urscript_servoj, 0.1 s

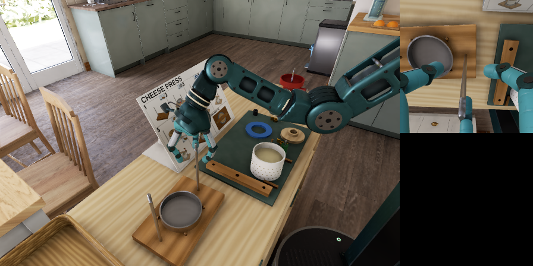R joints 10 33 82 26 -83 144, 604 -38 183, 1 2 -100, -86 -51 -2, 60, tips 0 -44 153, 31 18 152, -31 18 152. Torso joints 743. Base. Camera 542 436 626, 7 -79 -61, -100 -7 -3
servoj([0.1662, 0.5810, 1.4345, 0.4452, -1.4488, 2.5188])
rq_move(151)
set_thumb([0.000, -0.044, 0.153])
set_index([0.031, 0.018, 0.152])
set_middle([-0.031, 0.018, 0.152])
set_torso([0.743])
set_base([0.000, 0.000, 0.0000])

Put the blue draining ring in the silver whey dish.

servoj([0.2738, 0.5263, 1.4949, 0.4849, -1.5000, 2.4434])
rq_move(169)
set_thumb([0.000, -0.037, 0.153])
set_index([0.028, 0.016, 0.152])
set_middle([-0.029, 0.016, 0.152])
set_base([0.000, 0.000, -0.0002])
